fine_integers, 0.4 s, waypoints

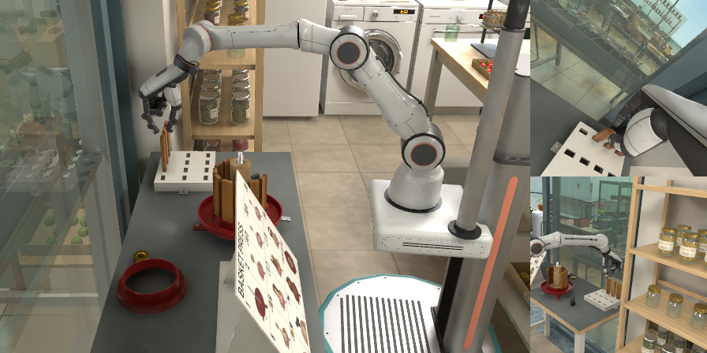R 825 -13 177, -4 -1 -100, 99 14 -4, 7, tips 21 46 176, 25 86 178, 7 62 105, -14 57 94, -30 55 85. Base. Camera 388 1469 870, 7 -87 -49, -99 -10 2
82545,-1326,17720,-20472,-23537,546,671,2083,4618,17617,2520,8637,17819,660,6201,10536,-1377,5667,9412,-2990,5534,8479,0,0,0

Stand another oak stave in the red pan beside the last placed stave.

82677,-1270,14149,-20470,-23536,549,59,2083,5018,17617,2538,8054,17830,560,6201,10536,-1381,5667,9369,-2949,5539,8490,0,3,0
